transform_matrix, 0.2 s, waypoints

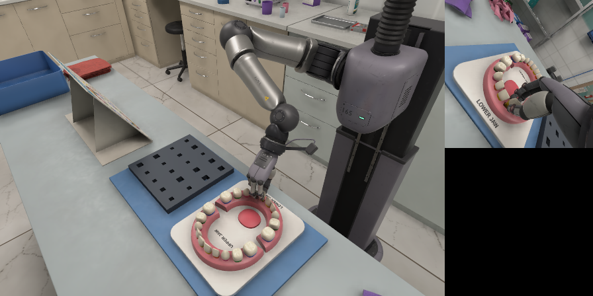R 454 -36 71, 0 0 -100, 99 15 0, 8, tips 13 29 105, 20 50 105, 5 50 106, -9 36 47. Base. Camera 837 300 645, -47 -61 -64, -76 64 -5
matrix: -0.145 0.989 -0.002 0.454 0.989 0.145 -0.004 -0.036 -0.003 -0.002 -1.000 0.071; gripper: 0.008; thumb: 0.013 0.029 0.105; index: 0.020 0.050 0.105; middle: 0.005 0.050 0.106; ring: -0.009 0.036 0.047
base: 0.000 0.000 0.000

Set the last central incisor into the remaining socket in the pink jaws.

matrix: -0.145 0.989 -0.002 0.454 0.989 0.145 -0.004 -0.036 -0.003 -0.003 -1.000 0.058; gripper: 0.000; thumb: 0.013 0.042 0.101; index: 0.020 0.046 0.104; middle: 0.005 0.043 0.103
